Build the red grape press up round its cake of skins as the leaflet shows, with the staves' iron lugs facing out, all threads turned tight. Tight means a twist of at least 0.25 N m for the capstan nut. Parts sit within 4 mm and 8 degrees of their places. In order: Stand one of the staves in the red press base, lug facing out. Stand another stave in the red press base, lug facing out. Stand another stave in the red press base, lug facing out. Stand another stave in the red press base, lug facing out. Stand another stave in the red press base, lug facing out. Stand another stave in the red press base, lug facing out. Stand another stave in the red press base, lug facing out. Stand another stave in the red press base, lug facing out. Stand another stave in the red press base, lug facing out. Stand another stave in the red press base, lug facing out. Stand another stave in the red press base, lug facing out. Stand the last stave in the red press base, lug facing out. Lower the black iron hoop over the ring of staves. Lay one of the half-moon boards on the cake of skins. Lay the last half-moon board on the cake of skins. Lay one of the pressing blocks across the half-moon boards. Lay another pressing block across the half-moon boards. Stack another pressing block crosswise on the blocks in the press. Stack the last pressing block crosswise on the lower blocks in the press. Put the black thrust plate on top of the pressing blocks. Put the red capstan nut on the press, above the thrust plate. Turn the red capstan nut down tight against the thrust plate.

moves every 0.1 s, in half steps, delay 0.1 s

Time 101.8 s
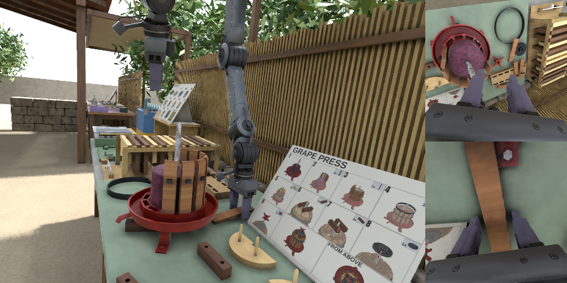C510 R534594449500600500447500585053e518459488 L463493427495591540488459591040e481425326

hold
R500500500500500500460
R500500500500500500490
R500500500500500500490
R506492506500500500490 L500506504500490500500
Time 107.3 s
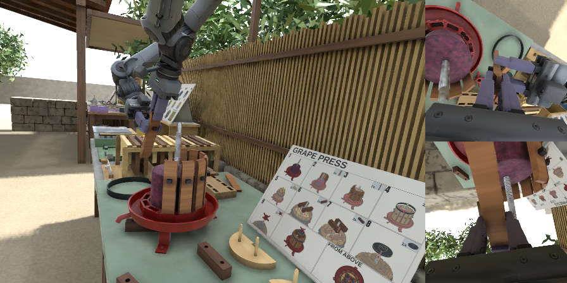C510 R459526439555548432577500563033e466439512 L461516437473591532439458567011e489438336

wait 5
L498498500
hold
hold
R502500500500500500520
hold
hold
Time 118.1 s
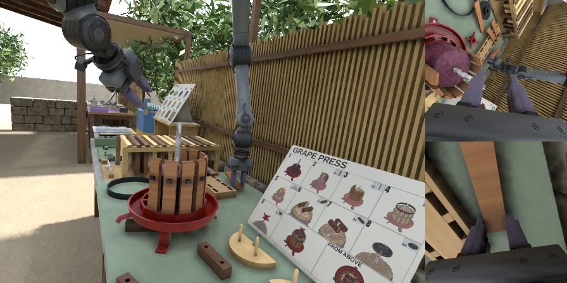C510 R539590508500600500598500521033e530450529 L456503424533557575523418552040e480423326

R457418469489438507500 L512524531
R438428457487426509500 L505512514
R428438447487420513500
R426444448489420515500
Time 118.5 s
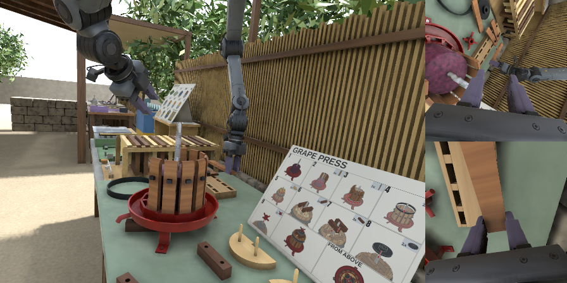C510 R528573501496599491576509564033e520440546 L459507430533557576523418552040e480427330

R428448449489420519500
R430450453490420521500e439478515
R432452453492420523500
R430452453492420525500
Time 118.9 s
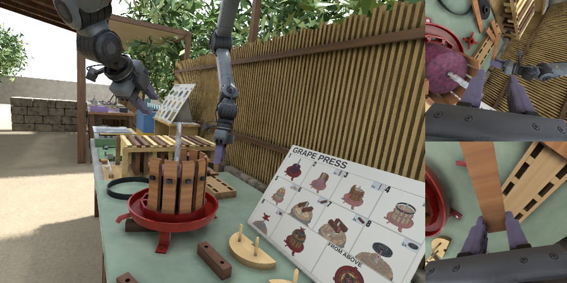C510 R514563491491598480530521593033e507435551 L459507429533557576523418552040e480427330

R430452451492422529500 L500500500
R428452453494422531500
R428450451497422532500
R426448450497424536500
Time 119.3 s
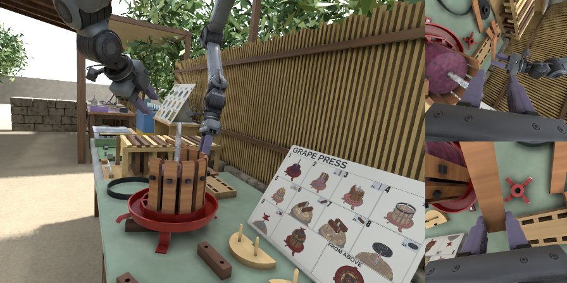C510 R496551479486593467459525588033e496430553 L459507430533557576523418552040e480427330

R426446450497428536500
R422444448497430536500
R428452453498442532500
R449466466500462522500
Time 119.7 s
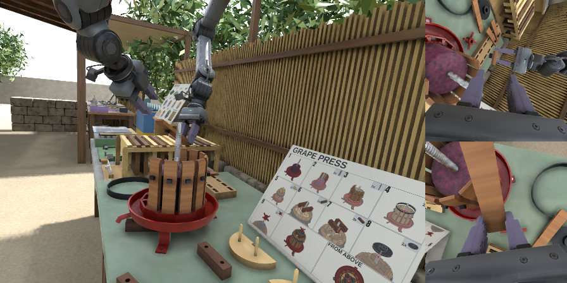C510 R479539468481588456415508552033e486425554 L459507430533557576523418552040e480427330

R474480480499480512500
R489492493
R498498500500500502500
hold
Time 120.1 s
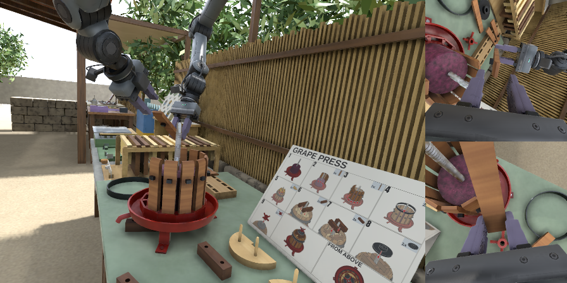C510 R474535464481586454408501540033e482423553 L459507429533557576523418552040e480427330

hold
hold
L503508510
L508516521
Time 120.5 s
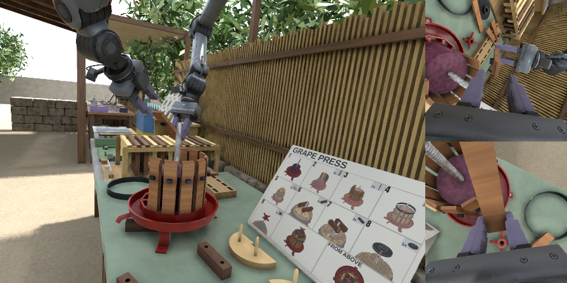C510 R474535464480586454409500540033e483423553 L459507430533557575523418552040e480427330

L515524535
L517530541
L515526535498500500500
L510516521
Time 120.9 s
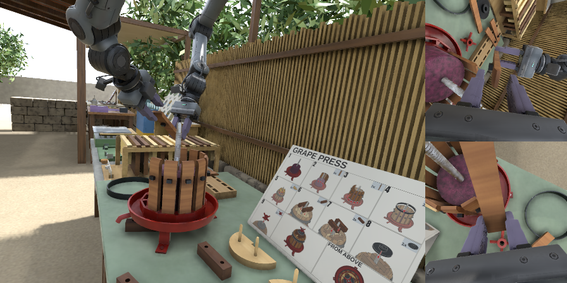C510 R474535465480587454409500540033e483423553 L462513437533557575523418552040e480431336

L503508510
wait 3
L500500500500500500460
hold
hold
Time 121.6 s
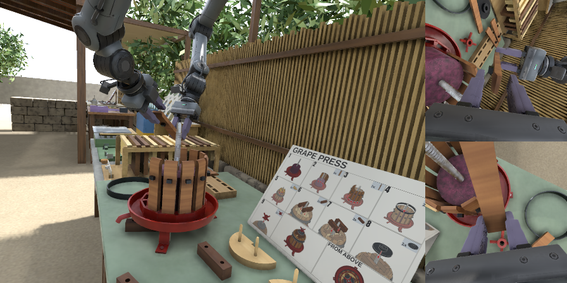C510 R474535464480587454409500540033e483423553 L463514439533557575523418552040e480432339

hold
hold
hold
hold
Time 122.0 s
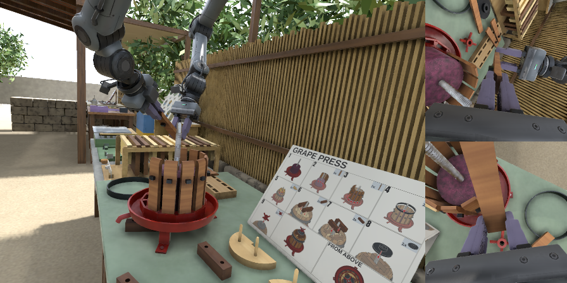C510 R474535465480587454409500540033e483423553 L463514439533557575523418552011e480432339

hold
hold
hold
R500500500500500500520
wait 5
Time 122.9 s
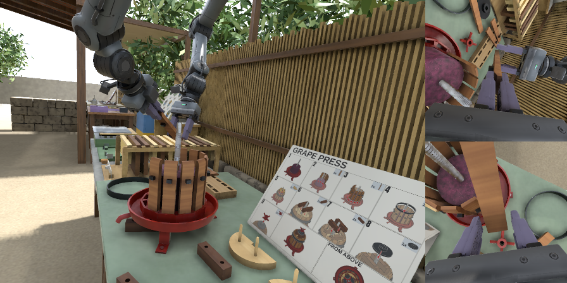C510 R474535464480587454409500540050e483423553 L463515439533557575523418553011e480432339

R502490506
R507472513
R510464531502502496500 L495492490500502502500
R516466551505510492500 L488480473498502504500
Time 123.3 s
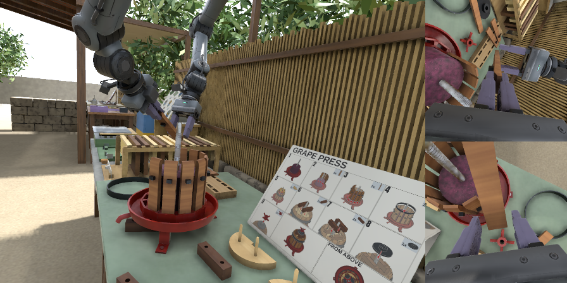C510 R475532466480587454409500540053e483421555 L463514439533557575523418553011e480432339

R513490565511516487500e508464527 L465486469489506515500
R512534573515520483500 L440508481476516530500
R506564576515524483500 L427528488467524539500
R508574574517526481500 L434544481463526541500
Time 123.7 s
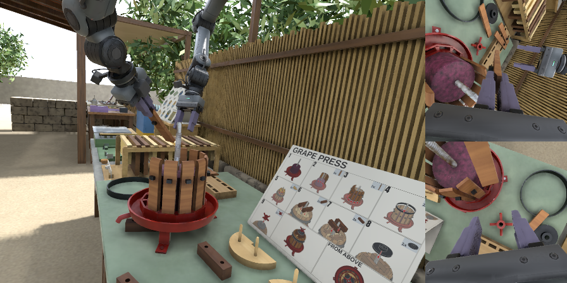C510 R478531479484591463414505550053e485414561 L455513434530568567536427558011e475427337

R510576571519526481500 L455554463463528539500
R506576572521526482500 L474556448463530537500
R507576570521528484500 L497550440460532533500
R509576569521528486500 L523540436458534531500
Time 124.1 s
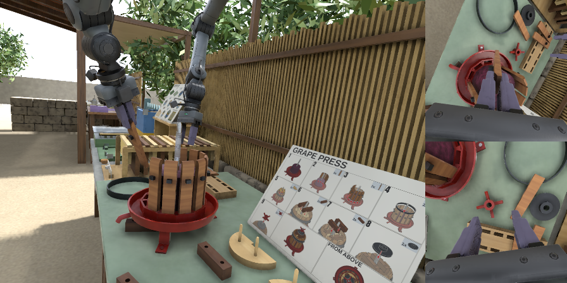C510 R479548496491597478427509568053e485419557 L444524427518590539567460562011e466421347

R507574570521526488500 L546534452460532527500
R507574570519524488500 L566538475462530521500
R505564562515520491500 L568534497469524514500
R503544544512514495500 L551526512487512507500
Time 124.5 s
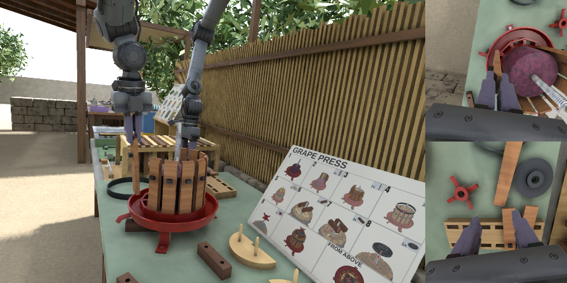C510 R481565511498600494443504582053e485428551 L453533416503600507586494550011e465421352

R502524522 L529516512
R500510506502502500500 L512506503
R498502502
hold
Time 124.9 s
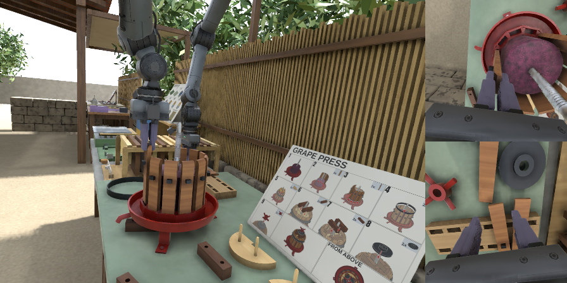C510 R482572518500600499449501586053e486432547 L461537418500600500589500545011e466424356

hold
L500502502498500500500
L500504504498498500500
L502506504
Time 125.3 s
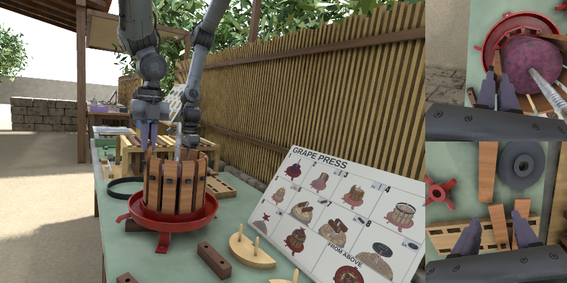C510 R481572518500600500449501586053e486432547 L461537418500600500589500545011e466424357

L500508500
L500510500
L500510502
L502512500
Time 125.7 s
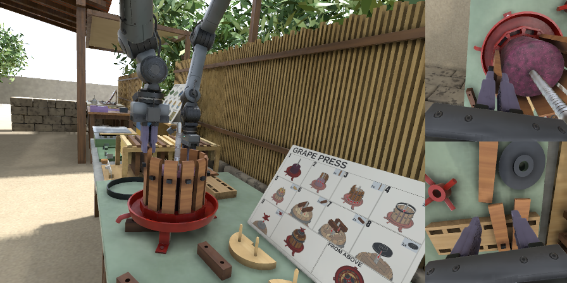C510 R481572518500600500449500586053e486432547 L461539418500600500589500546011e466425358

L500512500500500500500
L500510500
L500510500
L500512500
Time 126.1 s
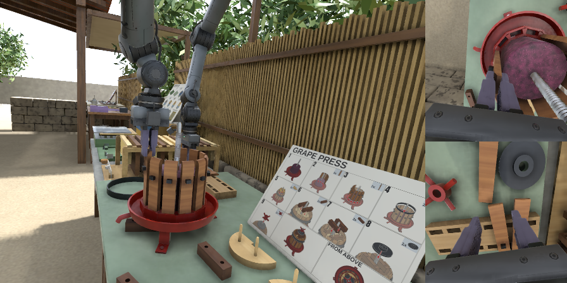C510 R481572518500600500449500586053e486432547 L461541418500600499589501546011e467427359

L502512500
L502510500
L500510500
L500510500
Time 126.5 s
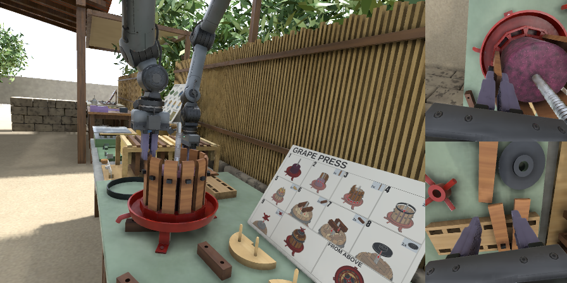C510 R481572518500600500449500586053e486432547 L461544418499600499589501546011e468428360

L500508500
L502498500
hold
hold
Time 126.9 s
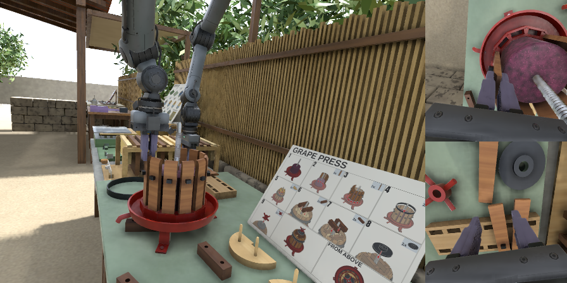C510 R481572518500600500449501586053e486432547 L461544418499600499589501546011e468428360

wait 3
L500500500500500500529
hold
hold
L500498500
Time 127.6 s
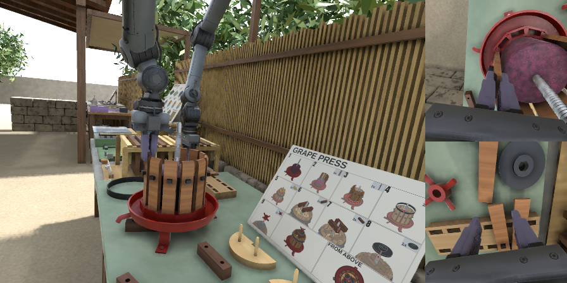C510 R481572518500600500449500586053e486432547 L461544418499600499589501546011e468428360

hold
hold
R504504502 L500490500
R512512505 L500468500
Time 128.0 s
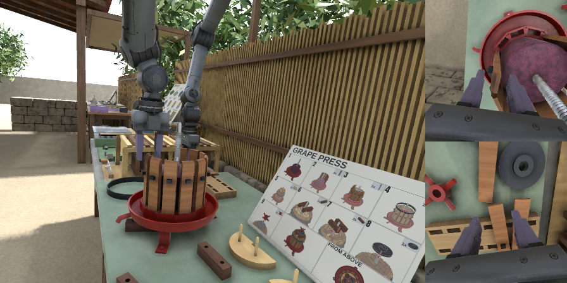C510 R481572518500600500449500586053e486432547 L461544418499600499589501546040e468428360

R519524509 L500442502504486500500
R519542509 L501420508514458499500
R514556505 L501408512522436498500
R508560499 L503410514526428496500
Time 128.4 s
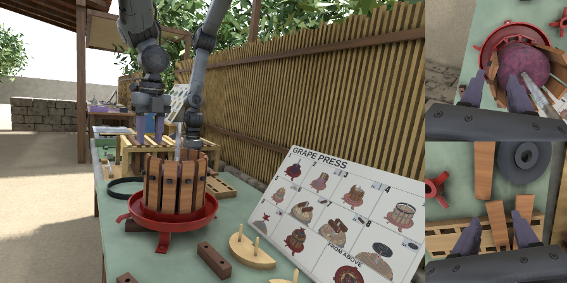C510 R485579520500600500449501586053e488436544 L461529420499600507577497564040e466424352

R502552500 L504416520527426492500
R498538502 L504418520527426488500
R498522502 L504416520529428484500
R500510500 L504412522529430480500
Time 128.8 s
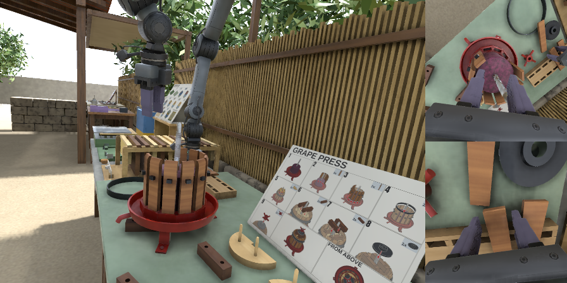C510 R486589519500600499449501586053e491445533 L462512423497597523538480591040e472422336

L503418518525438480500
L503438514519456486500
L503462510511476491500
hold
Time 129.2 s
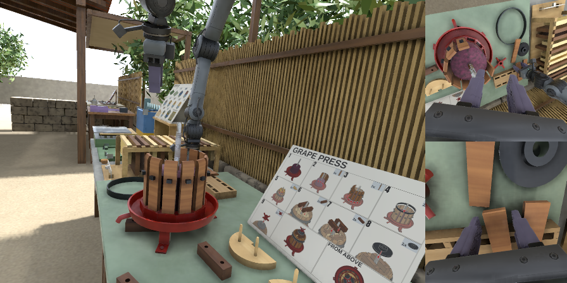C510 R486590519500600500449501586053e492446531 L462494427494592539490460591040e478422327

L500496502
L500500500500500500500
L500500500
R500500500502500500460
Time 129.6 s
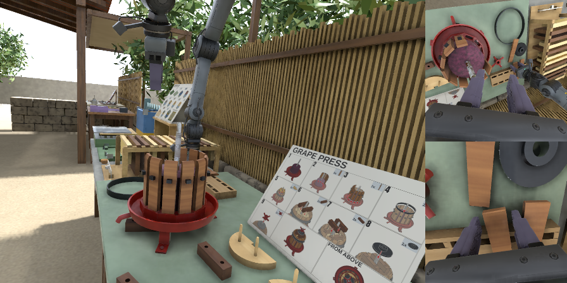C510 R486590519500600500449501586053e492446531 L462493427495591540487459591040e478421326

R500500500502500500460
R500500500500500500460
R500500500500500500460
R500500500500500500465
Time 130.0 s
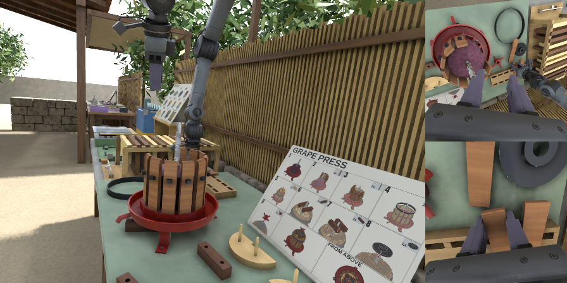C510 R486590520500600500449500586033e492446531 L462493427495591540487459591040e478421326

hold
R500490500 L500510504
R500468500 L499530514
R498444494494510498500 L498546522
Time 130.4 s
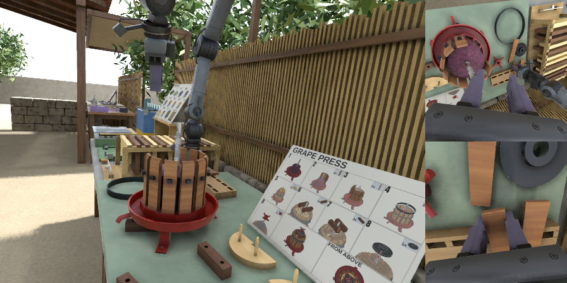C510 R486588519500600500449500586033e491445532 L462495428495591540487459591040e478422326

R492428477482532495500 L496552524e500520524
R482428451471550492500 L497542518
R474442430467558487500 L499520508
R471458416465560483500
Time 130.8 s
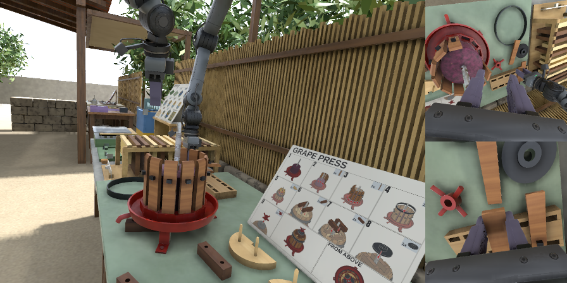C510 R483573512502599485475515595033e490434546 L462504433495591540488460591040e478426331

R471464416466560479500
R474466424468558474500
R474468426468556470500
R474470424467554466500
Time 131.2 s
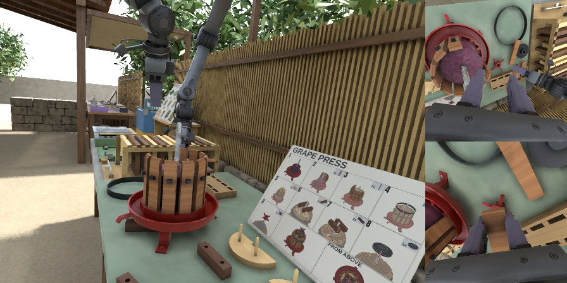C510 R477565494506591458523540589033e491433548 L462505433495591540488459591040e478426332

R474470424467552462500
R474470428469550458500
R472468428471548456500
R472466424470544452500
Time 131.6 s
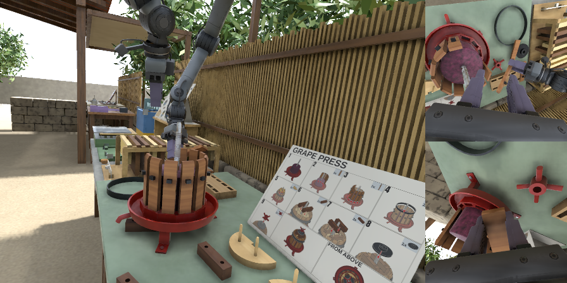C510 R472559479509577437562545564033e492437544 L462505433495591540487459591040e478426332

R472466422470540450500
R470464418472538448500
R467462414472534444500
R470464422474526450500
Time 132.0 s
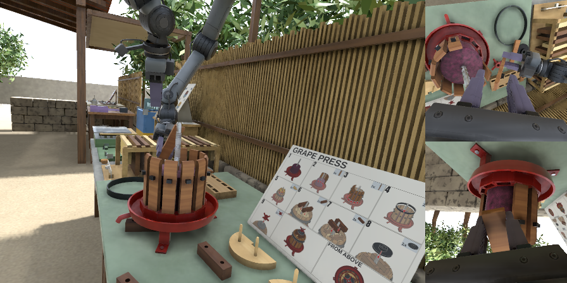C510 R464551459512554416594521526033e490443535 L462505433495591540487459591040e478426332

R477472442481518463500
R487484467490510479500
R495494486
hold
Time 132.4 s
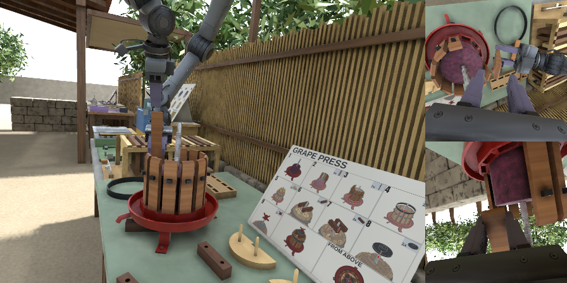C510 R460545448512540409599500513033e486447524 L462505432495591540487460591040e478426332

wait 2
R500500500
L498504502
L499514508500502500500
L499526516
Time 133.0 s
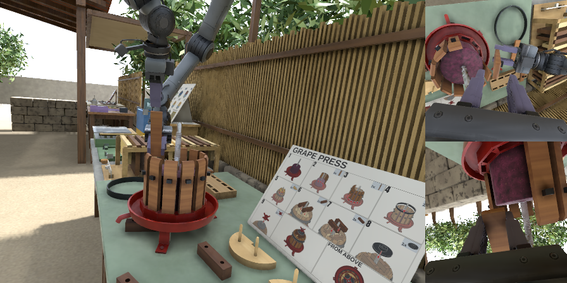C510 R460545448513540409599500514033e486447524 L462505433495591540487459591040e478427332

L498540520
L497542518
L499532514
L499518508
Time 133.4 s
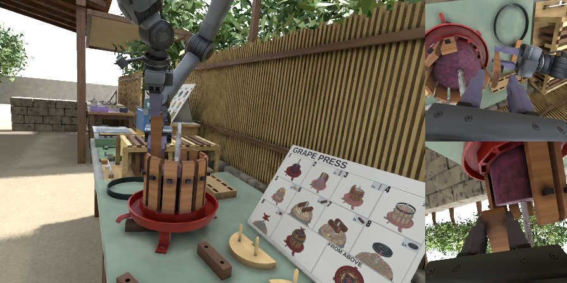C510 R460545448513540409599500514033e486447524 L461513436495591540488459591040e479430336

L498506502500500502500
hold
L500500500
hold
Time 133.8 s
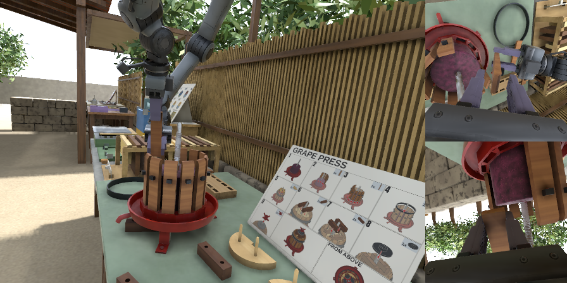C510 R460545448513540409599500514033e486447524 L461515437495591540489459591040e479431338

L500500500500500500460
hold
hold
hold
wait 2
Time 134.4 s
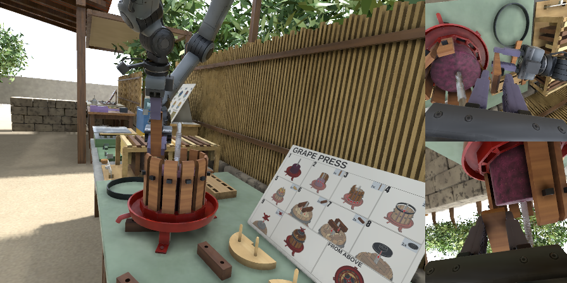C510 R460545448513540409599500514033e486447524 L461515438495591540489459591018e479431338

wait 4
R500500500500500500520
hold
hold
hold
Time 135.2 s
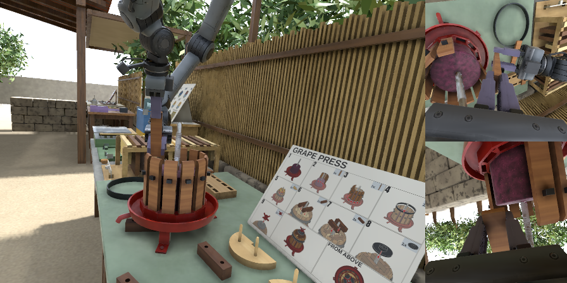C510 R460545448512540409599500513033e486447524 L461515438495591540489459591011e479431338

hold
hold
hold
hold
R499496510
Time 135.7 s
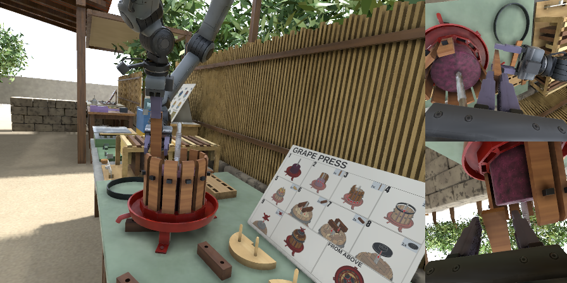C510 R460545448512540409599500513053e486447524 L461515438495591540489460591011e479431338

R496488528
R496484554505496508500 L500490496
R496486579514486527500 L501468488498498498500
R501498590521478542500 L504478500490492495500
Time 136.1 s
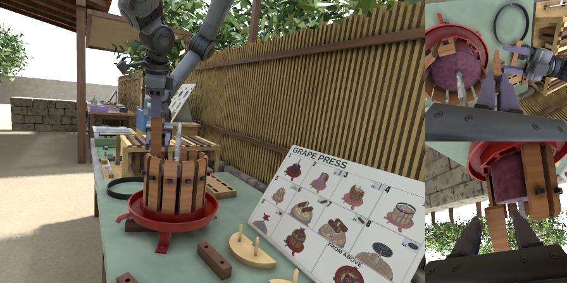C510 R459543457512543411599505516053e487445529 L461513437495592540488460591011e479431337

R509518590526472550500 L509524537477482490500
R519532587530466552500 L515562569469474486500
R518536583530462550500 L516576577463470489500
R516536575530460546500 L519578559463470491500
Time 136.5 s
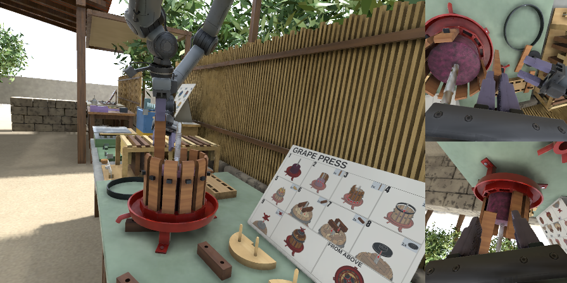C510 R462547477511565425584534542053e489436544 L463520446498598522472478593011e475434353

R516536571529458544500 L528576528467472493500
R517534569529456542500 L530564496476478496500
R515534569531452538500 L524542474488490499500
R515534569533450534500 L516520471
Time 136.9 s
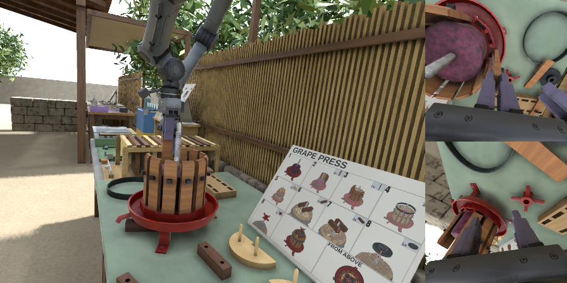C510 R465555493508583445550544574053e490430550 L469535450500600500454500589011e479439380

R516534571533448532500 L507508481
R518536577532446528500
R516534579534446523500e488496499
R518536581534444519500
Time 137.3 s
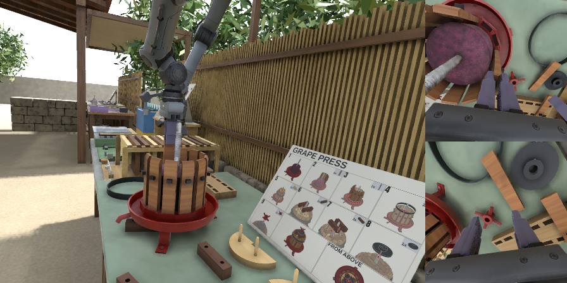C510 R469563509505596471506529596053e489428552 L471537447500600500454500589011e480440377

R519536585535444515500
R518534579531450510500
R513526559523464506500
R509514535512478503500
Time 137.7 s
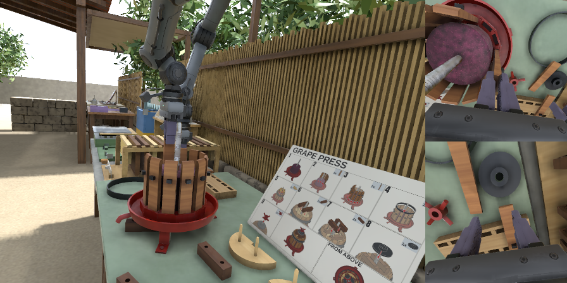C510 R473571527501600495466505594053e487429550 L471537447500600500454500589011e480440377

R505506516
R500502504502498500500
hold
hold
